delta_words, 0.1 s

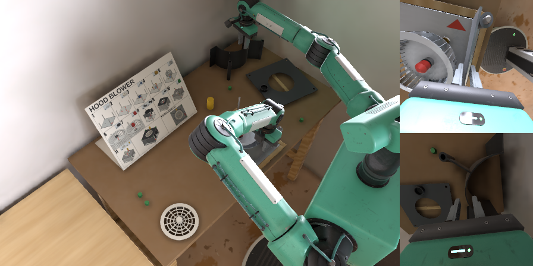R 199 1131 1311, 0 100 0, -59 0 81, 29. L 241 1183 783, 0 100 0, 70 0 -71, 17. Base. Camera 1277, 0 81 58, 100 0 0

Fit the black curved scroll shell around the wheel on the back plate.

R down 4 L up 6 B500500500
